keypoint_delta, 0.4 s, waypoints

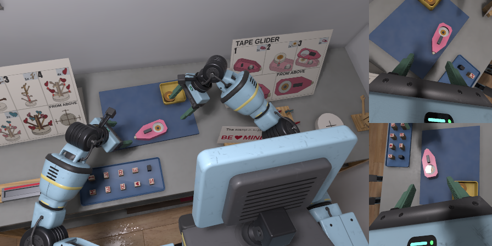R 101 972 486, -47 84 -25, -46 0 89, 80. L -97 1011 386, 44 81 38, 66 0 -75, 80. Base. Camera 1124, 12 91 39, 99 -13 0

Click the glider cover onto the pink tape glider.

R506496503500499499500500499 L500500500 B500500500
